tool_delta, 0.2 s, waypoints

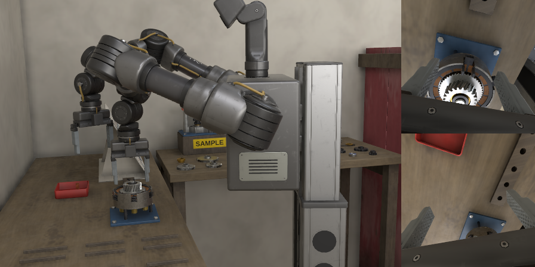R -358 291 1488, 0 100 0, 75 0 67, 110. L -222 371 1372, 0 100 1, 98 0 21, 83. Base. Camera 1293, 0 17 99, 100 3 0

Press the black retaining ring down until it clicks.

R500500500500500499500 L497500499500500500500 B500500500
